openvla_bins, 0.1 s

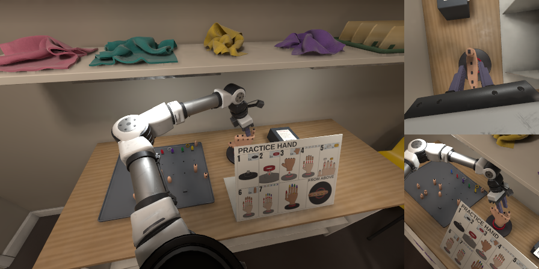R 207 -15 689, 41 59 69, 28 64 -71, 30. Base. Camera 629, 0 -74 -67

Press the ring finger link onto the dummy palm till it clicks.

114 131 126 128 108 110 70 128 128 128
